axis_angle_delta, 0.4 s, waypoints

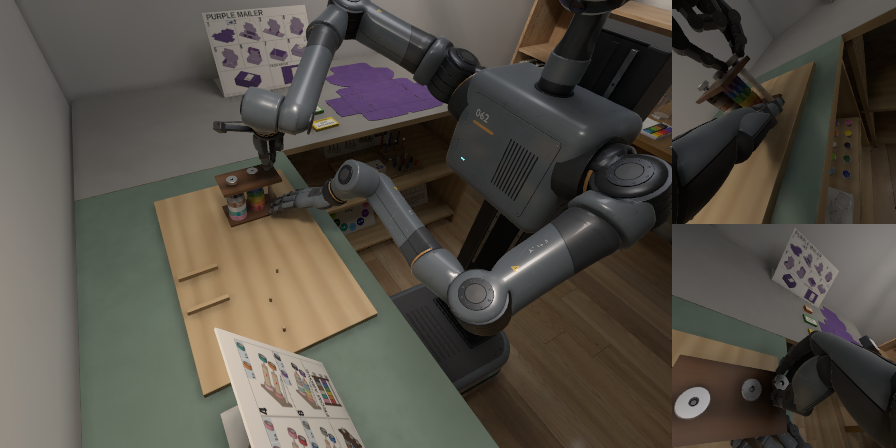R 518 -328 142, 0 0 -100, -39 -92 0, 20, tips 16 27 123, 25 63 124, 6 63 124, -14 43 56. L 447 -220 5, 4 -4 -100, -69 72 -6, 28, tips 58 -103 74, 33 -143 96, 6 -153 101, -22 -144 97. Base. Camera 707 388 660, -34 -62 -71, -90 44 5

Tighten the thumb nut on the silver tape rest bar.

right position: 0.1 0.0 1.1; rotation: 0.02 0.01 1.00 23.9; gripper: 2.7; thumb: 0.0 -0.2 0.0; index: 0.0 0.6 0.0; middle: 0.0 0.6 0.0; ring: 0.0 -0.1 0.2
left position: 0.0 0.3 -1.0; rotation: 0.67 0.74 0.09 3.6; gripper: 1.3; thumb: 0.1 0.0 0.0; index: 0.0 -0.1 0.0; middle: -0.1 1.6 1.5; ring: 0.0 0.0 0.0
base: 0.0 0.0 0.0
